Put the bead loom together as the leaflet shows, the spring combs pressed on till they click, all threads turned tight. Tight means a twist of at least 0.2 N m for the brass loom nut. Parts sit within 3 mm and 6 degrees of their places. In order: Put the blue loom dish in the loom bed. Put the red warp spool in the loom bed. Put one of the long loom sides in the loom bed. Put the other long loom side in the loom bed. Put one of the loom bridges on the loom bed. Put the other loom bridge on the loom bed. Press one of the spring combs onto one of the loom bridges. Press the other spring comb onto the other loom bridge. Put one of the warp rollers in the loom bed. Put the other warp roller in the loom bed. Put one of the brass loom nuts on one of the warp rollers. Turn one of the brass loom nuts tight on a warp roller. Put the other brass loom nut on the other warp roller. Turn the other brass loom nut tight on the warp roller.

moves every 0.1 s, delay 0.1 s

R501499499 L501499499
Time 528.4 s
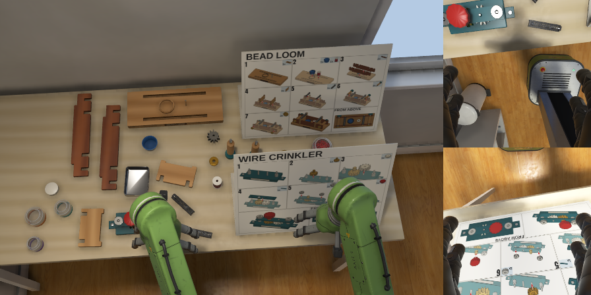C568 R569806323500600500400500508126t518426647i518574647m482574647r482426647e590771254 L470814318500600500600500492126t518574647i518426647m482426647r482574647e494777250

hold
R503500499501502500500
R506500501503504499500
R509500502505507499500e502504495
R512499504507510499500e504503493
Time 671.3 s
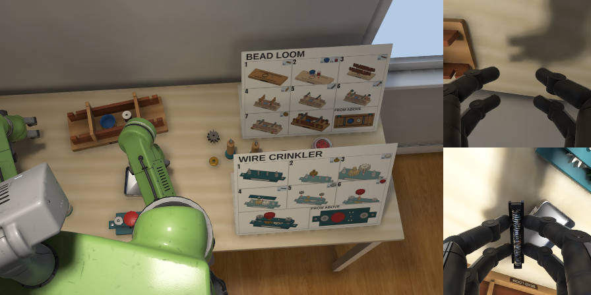C568 R450843377500600499418500443010t519487645i518513645m482513645r482487645e478799312 L363828398493594533403501477039t518528646i518472646m482472646r482528646e382807311

R459485535501510501500
R459485535501510501500
R459486536501510501500
R459487536501510500500
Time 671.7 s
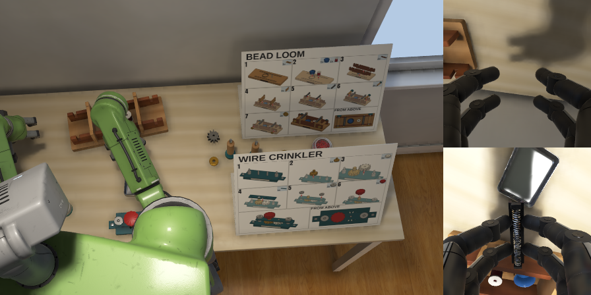C568 R433838392500600499411500455010t519487645i518513645m482513645r482487645e467791329 L363828398493594533403501477039t518528646i518472646m482472646r482528646e382807311

R459486536501511501500
R459485535501511501500
R460487535501510501500
R465494531502508501500
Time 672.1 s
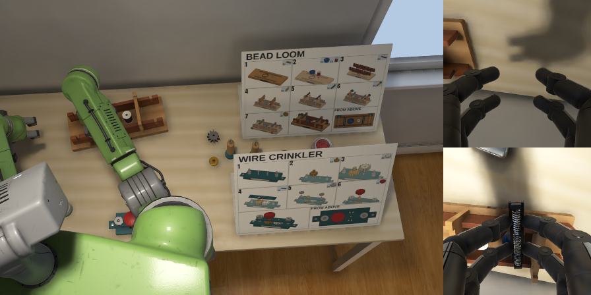C568 R416832407501600499405500469010t519487645i518513645m482513645r482487645e454780345 L363828398493594533403501477039t518528646i518472646m482472646r482528646e382807311

R472504526502507501500
R484514515
R494519506501502501500
R501515500
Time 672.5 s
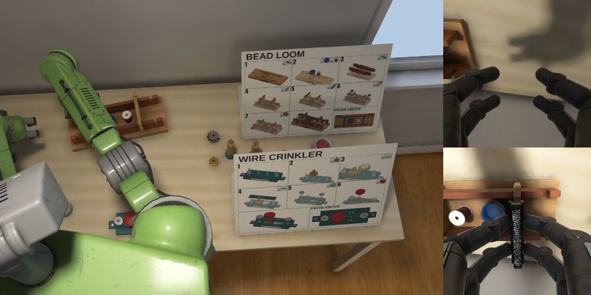C568 R405835416501600499403500477010t519487645i518513645m482513645r482487645e448776353 L363829398493594533403501477039t518528646i518472646m482472646r482528646e382807311

hold
hold
hold
R501500499501500500500
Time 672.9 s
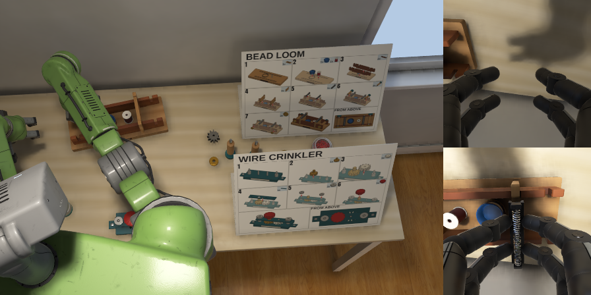C568 R406838416500600499403500477010t519487645i518513645m482513645r482487645e448777352 L363828398493594533403501477039t518528646i518472646m482472646r482528646e382807311

R501502499
R501504499502500499500
R502505499
R501505498
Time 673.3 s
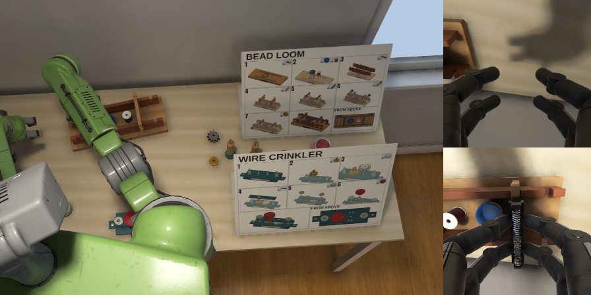C568 R405839416501600501403501477010t519487645i518513645m482513645r482487645e448778351 L363828398493594533403501477039t518528646i518472646m482472646r482528646e382807311

R501505499
R501505499
R502505499
R502505499
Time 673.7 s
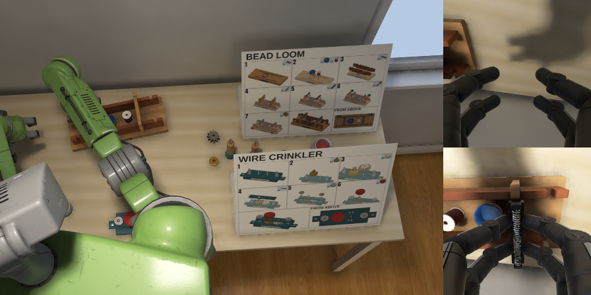C568 R406841416501600501403501477010t519487645i518513645m482513645r482487645e448779351 L363828398493594533403501477039t518528646i518472646m482472646r482528646e382807311

R501505499
R501505499
hold
hold
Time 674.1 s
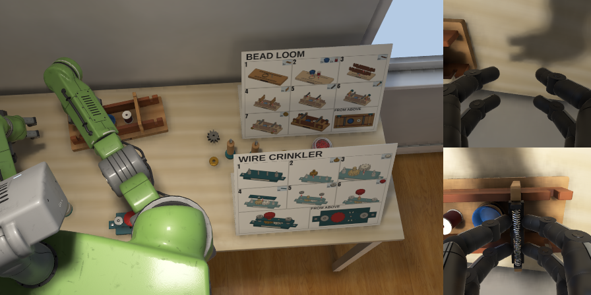C568 R406843416501600501403501477010t519487645i518513645m482513645r482487645e448780351 L363828398493594533403501477039t518528646i518472646m482472646r482528646e382807311

hold
R501501499t500524487i500466480m500467481r500534480
R501503499t500530481i500458471m500459472r500541471
R501506499t500531480i500457469m500458470r500542469
R501508499
R501509498r500542470
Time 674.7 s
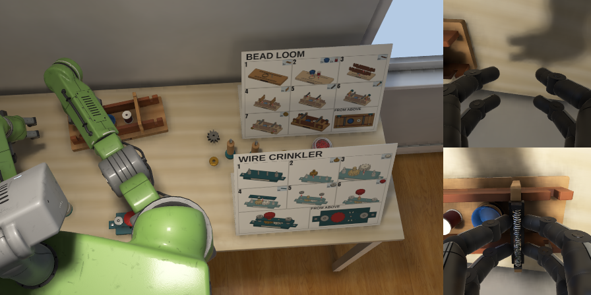C568 R406844417501600502403501477009t519488645i518513645m482513645r482488645e448780352 L363828398493594533403501477039t518528646i518472646m482472646r482528646e382807311

R501509498
R501509499
R502510499
hold
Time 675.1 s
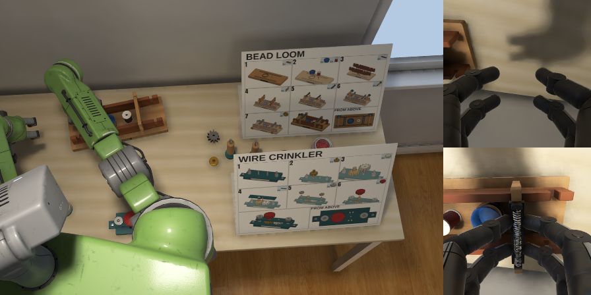C568 R405844417501600502403501477009t519488645i518513645m482513645r482488645e448780352 L363828398493594533403501477039t518528646i518472646m482472646r482528646e382807311

hold
R501511498
hold
hold
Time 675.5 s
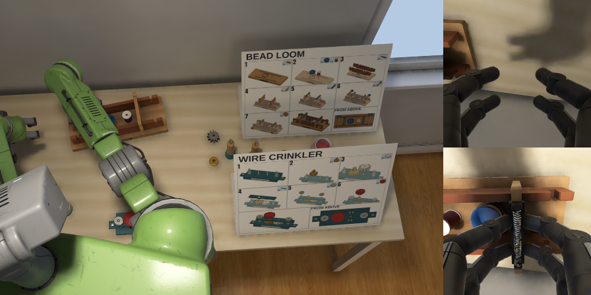C568 R405844417501600502403501477009t519488645i518513645m482513645r482488645e448780352 L363828397493594533403501477039t518528646i518472646m482472646r482528646e382807311

hold
hold
hold
R500500501500500500500
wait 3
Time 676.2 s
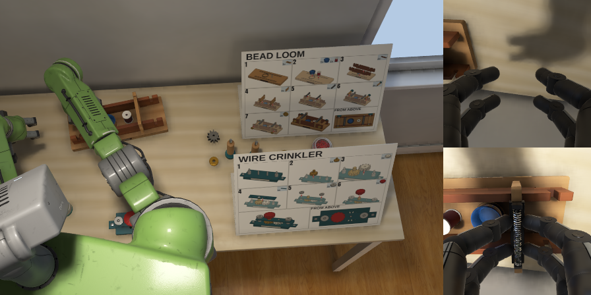C568 R405844417501600502403501477009t519488645i518513645m482513645r482488645e448780352 L363828398493594533403501477039t518528646i518472646m482472646r482528646e382807311

hold
hold
R501499499
hold
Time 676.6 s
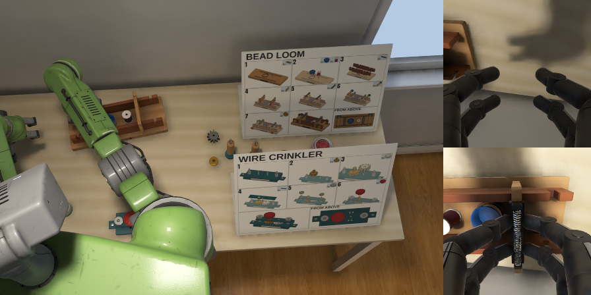C568 R405844417501600502403501477009t519488645i518513645m482513645r482488645e448780352 L363828398493594533403501477039t518528646i518472646m482472646r482528646e382807311

hold
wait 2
R501499499
hold
hold
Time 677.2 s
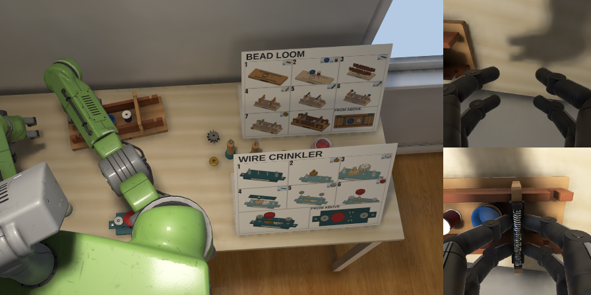C568 R405844417501600502403501477010t519487645i518513646m482513645r482487645e448780352 L363828398493594533403501477039t518528646i518472646m482472646r482528646e382807311

Rt500523487i500465479m500466479r500534479
Rt500508497i500487495m500487495r500513495
Rt500499500i500500501m500500501r500500501
Rt500499500i500501500m500501500r500499500
Rt500499499i500501499m500501499r500499499
Rt500499499i500501499m500501499r500499499
Rt500496500i500505500m500505500r500496500
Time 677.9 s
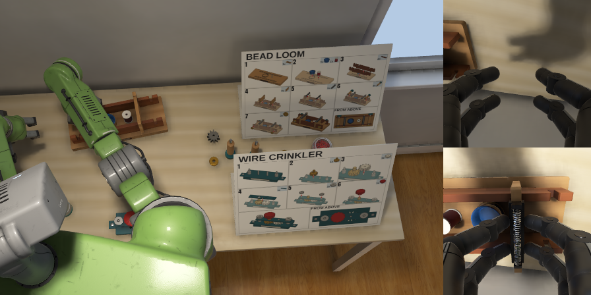C568 R405844417501600502403501477015t519485645i518516645m482515646r482485645e448780352 L363828398493594533403501477039t518528646i518472646m482472646r482528646e382807311

Rt500493501i500507500m500507500r500494500
Rt500495502i500505501m500505501r500495501
hold
Rr500498501
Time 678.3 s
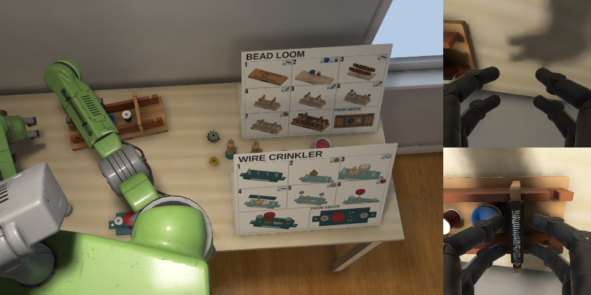C568 R405844417501600502403501477028t518478647i518522647m482522647r482478647e448780352 L363828398493594533403501477039t518528646i518472646m482472646r482528646e382807311

hold
Rt499499500
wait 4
R502499499
R502499498499500499500
hold
R501499499500500500500
hold
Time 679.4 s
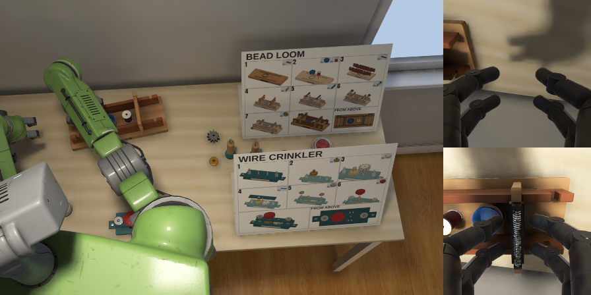C568 R405844417502600501403502477028t518478647i518522647m482522647r482478647e448779352 L363828398493594533403501477039t518528646i518472646m482472646r482528646e382807311

R501498499
R501494498
R503488496t500498500i500502500m500502500r500498500
R508480491501497500500
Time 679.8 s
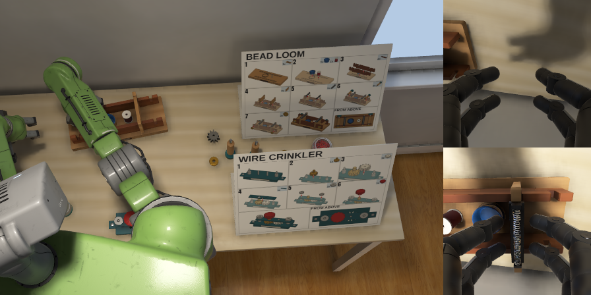C568 R406842417501600501403502477028t518478647i518522647m482522647r482478647e448779351 L363828398493594533403501477039t518528646i518472646m482472646r482528646e382807311

R514474485503494500500m500502500
R525481474504488499500
R534492464506484499500
R540500459506481499500
